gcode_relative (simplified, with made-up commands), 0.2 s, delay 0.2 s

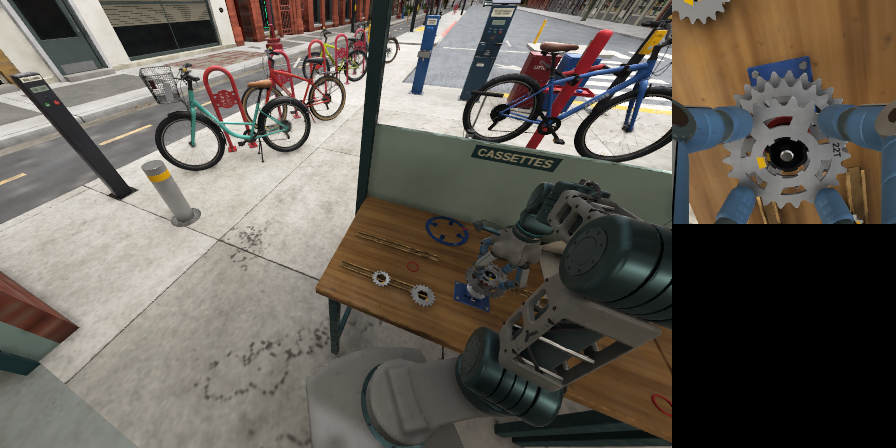R 281 -381 156, 0 0 -100, -4 -100 0, 69, tips 0 -42 157, 44 0 157, 0 46 158, -44 0 158. Base. Head -12 45. Camera 19 146 719, 69 -15 -71, -21 -98 0

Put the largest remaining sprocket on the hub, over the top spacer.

G91 G1 X0.1 Y-0.1 Z-3.5 A0.0 B0.0 C0.0 S54.3
